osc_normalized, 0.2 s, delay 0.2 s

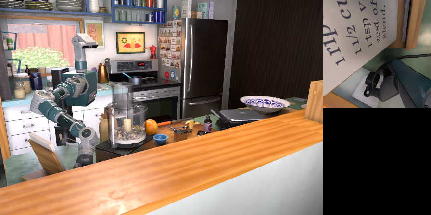R 351 -827 69, 19 -98 -8, -11 6 -99, 21, tips 17 22 124, 14 71 125, 6 45 63, -10 43 56, -22 42 50. Base. Camera 752 -1623 612, -10 96 -27, 99 10 1

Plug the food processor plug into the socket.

[0.000, 0.000, 0.000, 0.000, 0.000, 0.000, 0.87, 0.000, 0.000, 0.000, 0.000, 0.000, 0.000, 0.000, 0.000, 0.000, 0.000, 0.000, 0.000, 0.000, 0.000, 0.000, 0.000, 0.000, 0.000]
